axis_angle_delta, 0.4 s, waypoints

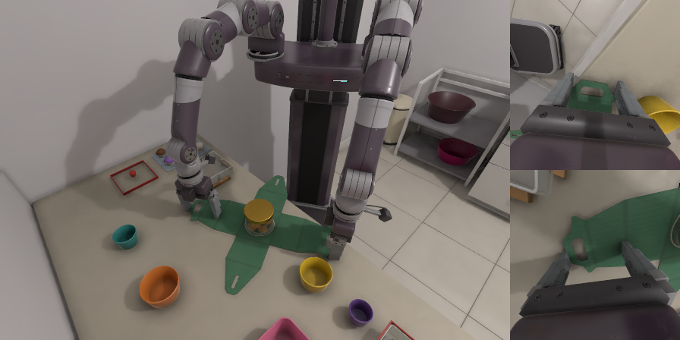R 513 -283 18, 1 8 -100, 8 99 8, 94. L 532 123 13, 0 -4 -100, 100 -7 0, 76. Base. Camera 1015 53 666, -72 -23 -65, -27 96 -4

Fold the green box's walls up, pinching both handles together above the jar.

right position: 0.0 0.0 3.0; rotation: 1.00 -0.07 0.00 18.1
left position: -0.1 -0.2 1.0; rotation: -1.00 0.07 -0.01 18.4; gripper: 7.6
base: 0.0 0.0 0.0
